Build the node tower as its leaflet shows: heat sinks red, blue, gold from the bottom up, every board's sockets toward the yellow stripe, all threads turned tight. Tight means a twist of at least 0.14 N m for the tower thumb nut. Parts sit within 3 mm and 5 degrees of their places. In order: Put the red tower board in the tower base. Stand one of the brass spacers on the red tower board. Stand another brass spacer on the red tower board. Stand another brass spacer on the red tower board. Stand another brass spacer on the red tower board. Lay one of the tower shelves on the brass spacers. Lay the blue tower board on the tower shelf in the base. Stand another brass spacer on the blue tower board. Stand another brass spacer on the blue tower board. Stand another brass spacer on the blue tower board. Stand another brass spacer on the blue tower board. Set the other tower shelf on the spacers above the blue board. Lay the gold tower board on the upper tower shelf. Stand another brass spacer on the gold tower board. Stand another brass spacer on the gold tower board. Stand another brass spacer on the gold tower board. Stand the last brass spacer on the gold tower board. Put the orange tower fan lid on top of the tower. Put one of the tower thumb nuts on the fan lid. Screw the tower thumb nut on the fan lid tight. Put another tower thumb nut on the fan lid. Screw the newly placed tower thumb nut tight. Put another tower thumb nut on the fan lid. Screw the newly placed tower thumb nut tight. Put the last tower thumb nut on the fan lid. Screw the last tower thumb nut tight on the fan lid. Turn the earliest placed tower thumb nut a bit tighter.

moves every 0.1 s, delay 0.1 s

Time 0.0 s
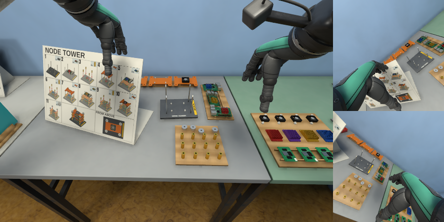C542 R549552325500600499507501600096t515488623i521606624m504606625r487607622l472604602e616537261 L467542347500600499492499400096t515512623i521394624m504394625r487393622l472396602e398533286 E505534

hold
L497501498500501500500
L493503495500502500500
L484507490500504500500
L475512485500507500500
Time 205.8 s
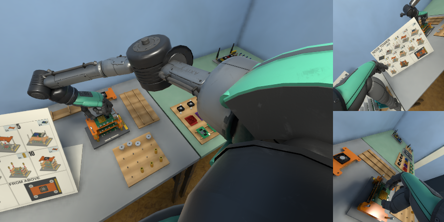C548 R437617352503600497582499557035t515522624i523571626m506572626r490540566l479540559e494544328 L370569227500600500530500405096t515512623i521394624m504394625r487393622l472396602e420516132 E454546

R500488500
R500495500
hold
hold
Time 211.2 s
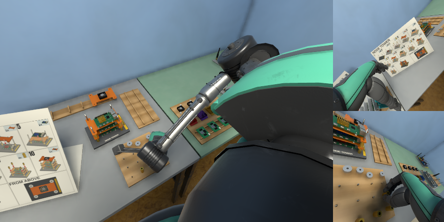C548 R494639324501600505510495599003t516537625i524555625m507555626r490541559l479540554e549550340 L370569227500600500530500405096t515512623i521394624m504394625r487393622l472396602e420516132 E454546

R499487501r500501499l500501498
R494479505
R487472511
R477471520500499500500
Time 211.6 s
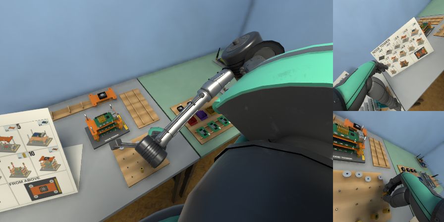C548 R493634325501600505510495599003t516537625i524555625m507555626r490541558l478541552e551548341 L370569227500600500530500405096t515512623i521394624m504394625r487393622l472396602e420516132 E454546

R469473526500498500500e491485504
R464473529500498500500e486485505
R463473530501498500500e486486505
R464474530501498500500e486488504
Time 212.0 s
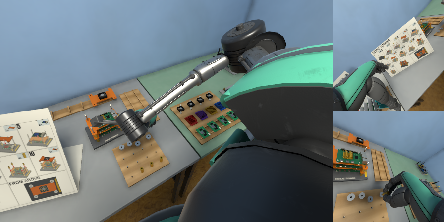C548 R479620337501600506508494600003t516537625i524555625m507555626r490542558l478541552e548541342 L370569227500600500530500405096t515512623i521394624m504394625r487393622l472396602e420516132 E454546

R464474530500498500500e484488503
R464475530500498500500e481490502
R463477531501498501500e478492501
R462483532501498501500e477492501
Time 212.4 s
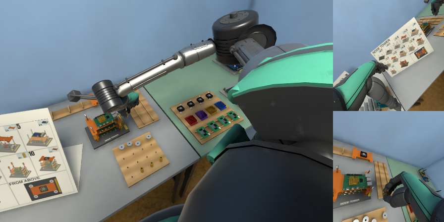C548 R463610350501600506505494600003t516537625i524555625m507555626r490542558l478541552e541537343 L370568227500600500530500405096t515512623i521394624m504394625r487393622l472396602e420516132 E454546

R461488533500497500500
R463494531
R467499527501498501500
R480506517
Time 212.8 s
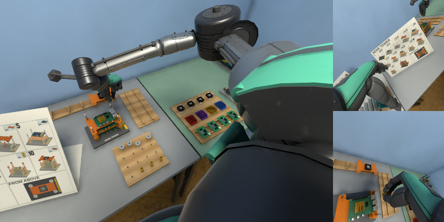C548 R447605363501600506502494600003t516537625i524555625m507555626r490542558l478541552e530534343 L370568227500600500530500405096t515512623i521394624m504394625r487393622l472396602e420516132 E454546

R492510507
R499508502
hold
hold
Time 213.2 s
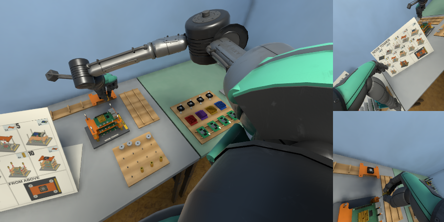C548 R443608367500600507501493600003t516537625i524555625m507555626r490542558l478541552e525537342 L370568227500600500530500405096t515512623i521394624m504394625r487393622l472396602e420516132 E454546

hold
R501504500499500498500
R501507500498500496500
R501509501498500495500
R501509501498500496500
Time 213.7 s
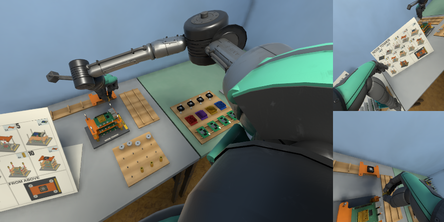C548 R443610367503600506501494600003t516537625i524555625m507555626r490542558l478541552e524537342 L370568227500600500530500405096t515512623i521394624m504394625r487393622l472396602e420516132 E454546

R501506500
R501502500499500499500
hold
hold
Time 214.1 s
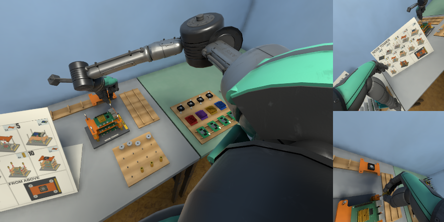C548 R443613367507600503501497600003t516537625i524555625m507555626r490542558l478541552e522538342 L370568227500600500530500405096t515512623i521394624m504394625r487393622l472396602e420516132 E454546

R499502499
R499504499
R500505499
R500505500e498499499
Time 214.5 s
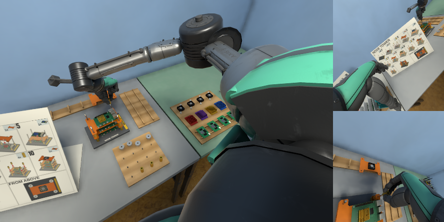C548 R443614367507600503501497600003t516537625i524555625m507555626r490542558l478541552e522539342 L370568227500600500530500405096t515512623i521394624m504394625r487393622l472396602e420516132 E454546

hold
hold
hold
R500500500
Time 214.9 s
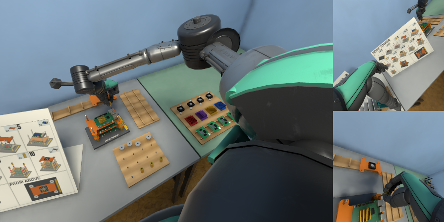C548 R443616367507600503500497600003t516537625i524555625m507555626r490542558l478541552e521539341 L370569227500600500530500405096t515512623i521394624m504394625r487393622l472396602e419516132 E454546

R500501500
R500506500
R500510500
R500512500
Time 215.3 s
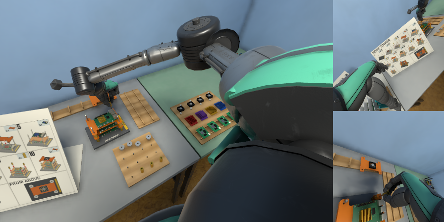C548 R443617367507600503501497600003t516537625i524555625m507555626r490542558l478541552e521540341 L370569227500600500530500405096t515512623i521394624m504394625r487393622l472396602e419516132 E454546

R500511499
hold
R500502500
Rt500509497i499496499r500501499
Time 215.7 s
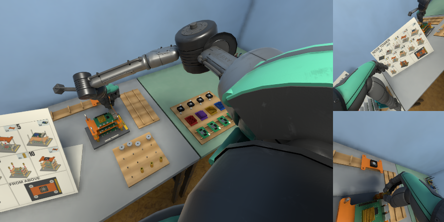C548 R443621367507600503501497600003t515537625i524555625m507555626r490542558l478541552e520542341 L370569227500600500530500405096t515512623i521394624m504394625r487393622l472396602e419516132 E454546

hold
Rt500507498i499497500m500497499
Rt500502499i500499499m500499499
Rt500499500i500500499m500501500r500499501
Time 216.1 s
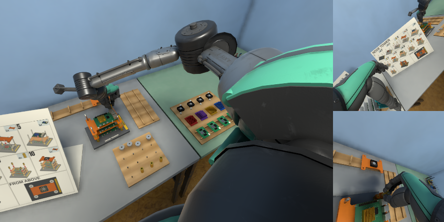C548 R443621367507600503501497600003t515537625i524555626m507556626r490542557l478541552e520542341 L370569227500600500530500405096t515512623i521394624m504394625r487393622l472396602e419516132 E454546

Rt500498500i500501499
Rt500498500i500502500m500502500
Rt500497500i500503500m500502500
Rt500494500i500506500m500506499r500500501l500499501
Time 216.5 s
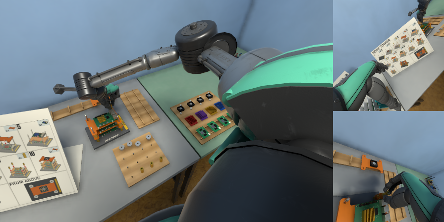C548 R443621367507600503501497600007t515536624i524557625m507558626r490541558l478541552e520542341 L370569227500600500530500405096t515512623i521394624m504394625r487393622l472396602e419516132 E454546

Rt500489500i500509500m500509499r500499504l501498503
Rt500488500i499507500m500507499r500499504l500499502
Rt500489500r500500504l501498503
Rt499491500r499501503l501498503
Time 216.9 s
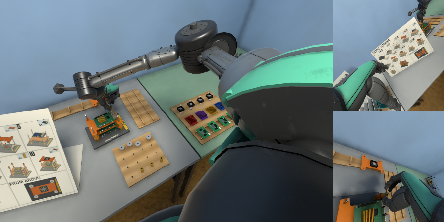C548 R443621367507600503501497600022t515528624i524565625m507566625r490540562l478540554e520542341 L370569227500600500530500405096t515512623i521394624m504394625r487393622l472396602e420516132 E454546

Rr500500502
Rt500497501r500500502l500500502
Rt500499501
R501500500t500500501r500500502
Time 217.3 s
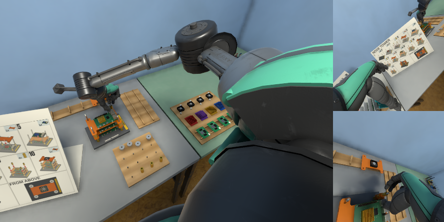C548 R443621367507600503501497600028t515523624i523566625m507566625r490541565l479538558e520542341 L370569227500600500530500405096t515512623i521394624m504394625r487393622l472396602e420516132 E454546

R501495500t500501501r500499501l500501501
R501489499
R502480497t500503500l500501501
R505475491500499501500t500504499l500500501
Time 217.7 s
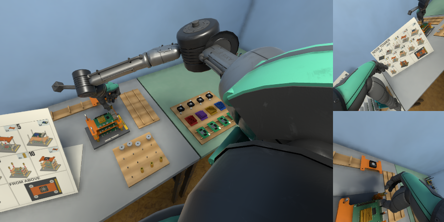C548 R444618366507600503501497600027t515524625i523566625m507566625r490540566l479539559e521541341 L370569227500600500530500405096t515512623i521394624m504394625r487393622l472396602e420516132 E454546

R514482477501498501500e518487505
R522494464501496501500t500502500
R526502458500496501500
R527505457500496501500
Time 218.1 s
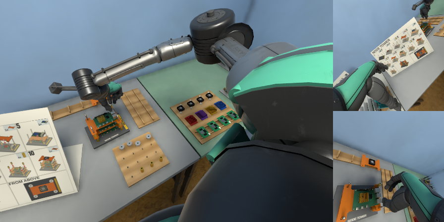C548 R450611355505600505496496600024t515528624i523566625m507566625r490540566l478539560e528536343 L370568227500600500530500405096t515512623i521394624m504394625r487393622l472396602e420516132 E454546

R527510457500496501500e517503501
R526513458500496501500e513505500
R526515458500496501500e509508499
R526516458501496501500e506510499
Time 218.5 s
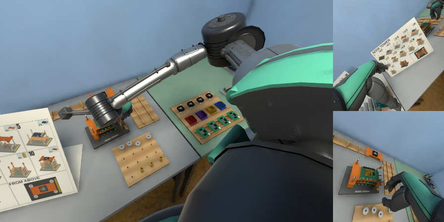C548 R462616337502600505491495599023t515528624i523566625m507566625r490540566l478539560e535538343 L370568227500600500530500405096t515512623i521394624m504394625r487393622l472396602e420516132 E454546

R526516459501496501500e504512499
R525516459500495501500e501513498
R525517459500496501500e498515498
R525516460500496501500e495517496
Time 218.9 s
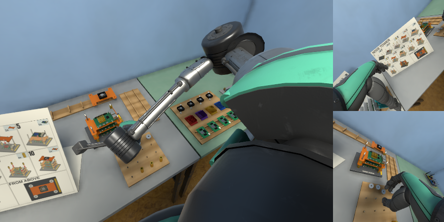C548 R473622319500600506484494599023t515528624i523566625m507566625r490540566l478539560e537543343 L370568227500600500530500405096t515512623i521394624m504394625r487393622l472396602e420516132 E454546

R522516464500496500500e493518496
R518516471500497500500e492517495
R511515483e494513496
R504513494e496508498
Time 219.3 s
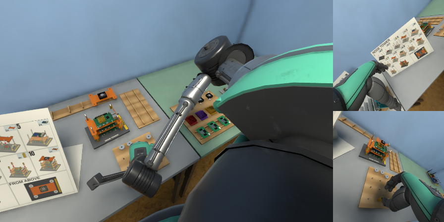C548 R482629305499600507480493598023t515528624i523566625m507566625r490540566l478539560e534551341 L370569227500600500530500405096t515512623i521394624m504394625r487393622l472396602e420516132 E454546

R500508500500500500500
hold
hold
hold
R501503500
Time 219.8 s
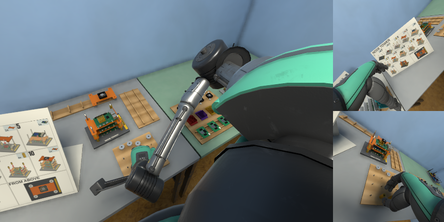C548 R482632305499600507480493598023t515528624i523566625m507566625r490540566l478539560e533553340 L370568227500600500530500405096t515512623i521394624m504394625r487393622l472396602e420516132 E454546

R502507501499500500500
R502511501
R502514501499500500500
R501512500
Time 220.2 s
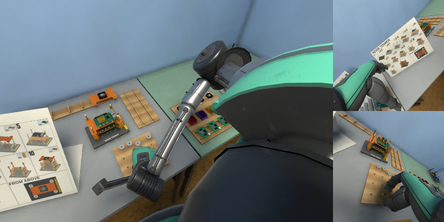C548 R483635305499600506480494598023t515528624i523566625m507566625r490540566l478539560e534554340 L370568227500600500530500405096t515512623i521394624m504394625r487393622l472396602e420516132 E454546

R500508500
R500504500
hold
hold
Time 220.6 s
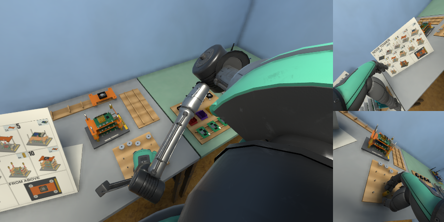C548 R483639305499600505480495598023t515528624i523566625m507566625r490540566l478539560e534555340 L370568227500600500530500405096t515512623i521394624m504394625r487393622l472396602e420516132 E454546

Rt500503500i500498500m499498500
Rt500505500i500495500m499496500
hold
Rt500505500i500495500m500496500
Rt500505500i500495500m500496500
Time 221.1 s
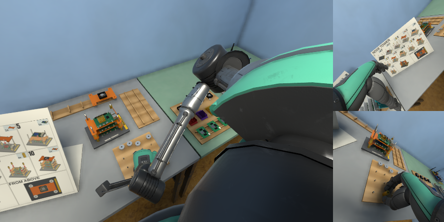C548 R483639305499600505480495598015t515532625i523561625m506563625r490540566l478539560e534555340 L370568227500600500530500405096t515512623i521394624m504394625r487393622l472396602e420516132 E454546

Ri500495500m500496500
Rt499505500i500495500m500496500
R500500500t499505500i500494500m500496501
Rt500500499i500500499m500496501
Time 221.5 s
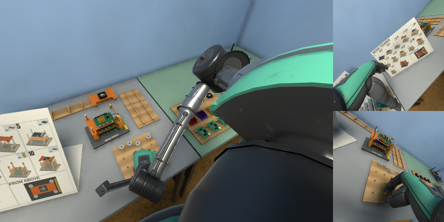C548 R483639305499600505480495598005t515537625i524557626m506558625r490540566l478539560e534555340 L370568227500600500530500405096t515512623i521394624m504394625r487393622l472396602e420516132 E454546

Rt500502499i500497499m501500500
Rt501507497i499496498m500499498r500500499l500500499
Rt501509498i499495499m500499498r500500497l501500497
Rt501507498i499497499
